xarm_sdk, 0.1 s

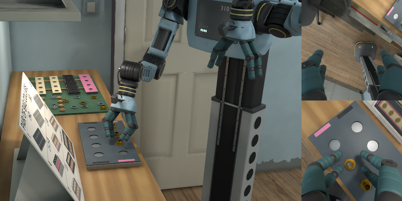R 542 -60 915, 40 15 -91, 34 -94 0, 35, tips 19 -26 131, 19 25 131, -19 27 131, -19 -27 131. L 431 290 1209, 0 0 -100, 0 -100 0, 112, tips 19 66 131, 19 -66 131, -19 -66 131, -19 66 131. Base. Camera 1382 870 1494, -69 -64 -34, -69 72 5
right.set_servo_cartesian([541.5, -59.6, 914.8, -179.7, -24.9, 19.6])
right.set_gripper_position(267)
right.move_thumb(18.6, -26.1, 131.3)
right.move_index(18.6, 25.1, 131.1)
right.move_middle(-18.6, 26.7, 131.0)
right.move_ring(-18.6, -26.6, 130.9)
left.set_servo_cartesian([431.4, 290.4, 1209.1, 179.8, 0.1, 0.0])
left.set_gripper_position(850)
left.move_thumb(18.6, 66.1, 131.0)
left.move_index(18.6, -66.1, 131.0)
left.move_middle(-18.6, -66.1, 131.0)
left.move_ring(-18.6, 66.1, 131.0)
base.move(0.0, 0.0, 0.0)

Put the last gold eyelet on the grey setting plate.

right.set_servo_cartesian([513.8, -107.8, 927.2, -179.8, -24.9, 10.7])
right.set_gripper_position(279)
right.move_thumb(18.6, -26.7, 131.3)
right.move_index(18.6, 26.1, 131.2)
right.move_middle(-18.6, 26.7, 132.0)
left.set_servo_cartesian([431.0, 290.0, 1209.5, 179.9, 0.0, 0.0])
base.move(-0.1, -0.1, 0.0)
